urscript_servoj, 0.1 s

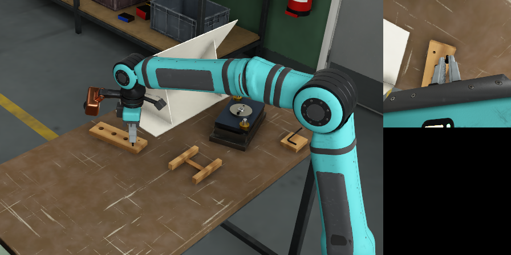R joints -2 14 93 0 74 -32, 785 26 869, 0 0 -100, -56 83 0, 8. Camera -39 1036 1831, 43 -70 -58, -83 -56 6
servoj([-0.0360, 0.2358, 1.6203, -0.0013, 1.2845, -0.5606])
rq_move(235)

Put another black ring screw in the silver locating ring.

servoj([-0.0103, 0.2080, 1.6138, -0.0016, 1.3196, -0.6648])
rq_move(255)
